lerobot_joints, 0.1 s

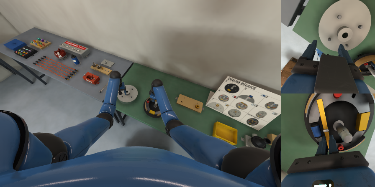R joints -16 23 70 0 -93 -51, 554 -82 932, 0 0 -100, -92 39 0, 11. L joints -1 24 74 0 -98 13, 580 209 967, 0 0 -100, 21 -98 0, 74. Torso joints 836. Base. Camera 99 4 1747, 53 3 -85, 6 -100 0
{"right_j1.pos": -15.7, "right_j2.pos": 22.7, "right_j3.pos": 69.7, "right_j4.pos": 0.0, "right_j5.pos": -92.5, "right_j6.pos": -51.5, "right_grip.pos": 12, "left_j1.pos": -0.7, "left_j2.pos": 24.0, "left_j3.pos": 74.0, "left_j4.pos": 0.2, "left_j5.pos": -98.2, "left_j6.pos": 12.6, "left_grip.pos": 79, "t1.pos": 835.6, "forward.pos": 0.0, "left.pos": 0.0, "turn_left.pos": 0.0}

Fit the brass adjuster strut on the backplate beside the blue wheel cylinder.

{"right_j1.pos": -15.8, "right_j2.pos": 22.6, "right_j3.pos": 69.6, "right_j4.pos": 0.1, "right_j5.pos": -92.4, "right_j6.pos": -51.5, "right_grip.pos": 28, "left_j1.pos": -0.7, "left_j2.pos": 24.0, "left_j3.pos": 74.0, "left_j4.pos": 0.2, "left_j5.pos": -98.2, "left_j6.pos": 12.6, "left_grip.pos": 79, "t1.pos": 835.5, "forward.pos": 0.0, "left.pos": 0.1, "turn_left.pos": 0.0}
